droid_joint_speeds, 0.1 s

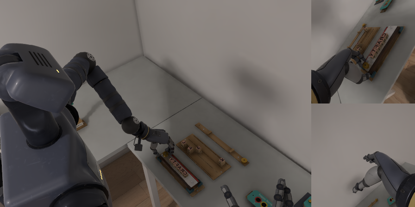R joints -22 35 38 142 -100 32 -117, 417 -274 1306, 50 87 3, 85 -50 20, 96, tips 15 -12 123, 21 106 124, 4 106 125, -13 107 122, -28 104 102. L joints 67 62 -123 118 -6 -42 94, 404 237 865, 5 -1 -100, -95 31 -5, 35, tips 17 -19 124, 23 -78 126, 5 -60 120, -10 -41 60, -22 -40 54. Torso joints 831. Camera 145 -516 1878, 24 70 -67, 90 -42 -12

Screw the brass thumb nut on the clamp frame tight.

[0.00, -0.02, -0.01, 0.08, -0.12, 0.02, 0.11, 0.00, 0.000, 0.000, 0.000, 0.000, 0.000, 0.000, 0.000, 0.000, 0.000, 0.000, 0.000, 0.000, 0.000, 0.000, 0.000, -0.02, 0.06, 0.00, 0.01, -0.07, 0.05, 0.02, 0.49, 0.000, -0.016, -0.002, 0.000, 0.000, 0.000, 0.000, 0.000, 0.000, 0.000, 0.000, 0.000, 0.006, 0.005, 0.017, 0.000]
